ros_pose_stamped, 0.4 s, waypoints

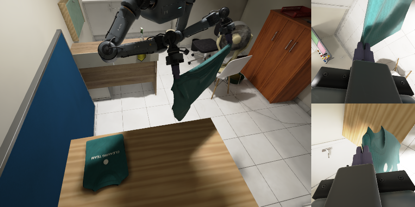R 405 -295 1308, 55 -31 -78, -82 -1 -57, 4. L 402 324 1308, 57 0 -82, -82 -1 -57, 4. Base. Camera 809 -851 1838, -48 46 -75, 69 72 1
right_pose: {position: {x: 0.4045, y: -0.2953, z: 1.3084}, orientation: {x: -0.637, y: 0.696, z: -0.316, w: 0.104}}
right_gripper: {position: 0.0037}
left_pose: {position: {x: 0.4020, y: 0.3240, z: 1.3078}, orientation: {x: -0.677, y: 0.672, z: -0.212, w: 0.212}}
left_gripper: {position: 0.0045}
base: {forward: 0.0000, left: 0.0000, turn_left: 0.000}

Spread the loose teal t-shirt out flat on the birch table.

right_pose: {position: {x: 0.4046, y: -0.2957, z: 1.3086}, orientation: {x: -0.636, y: 0.696, z: -0.317, w: 0.103}}
right_gripper: {position: 0.0000}
left_pose: {position: {x: 0.4012, y: 0.3234, z: 1.3087}, orientation: {x: -0.676, y: 0.673, z: -0.213, w: 0.213}}
left_gripper: {position: 0.0021}
base: {forward: 0.0000, left: 0.0000, turn_left: -0.232}
